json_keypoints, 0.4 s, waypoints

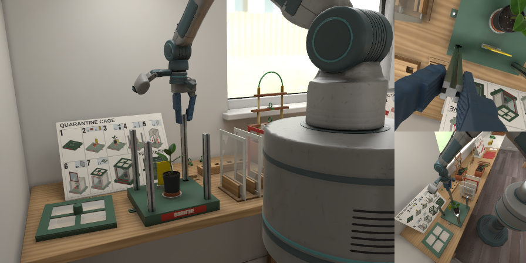R 523 385 269, 0 0 -100, -43 90 0, 19. Base. Camera -646 294 477, 98 3 -21, 2 -100 -3
{"arm": {"points": [522.3, 385.3, 389.1, 531.0, 367.4, 269.2, 514.3, 402.7, 269.0]}, "base": [0.0, 0.0, 0.000]}

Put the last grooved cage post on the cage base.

{"arm": {"points": [517.9, 383.9, 388.4, 522.6, 374.4, 268.5, 513.9, 392.7, 268.4]}, "base": [0.0, 0.1, 0.000]}
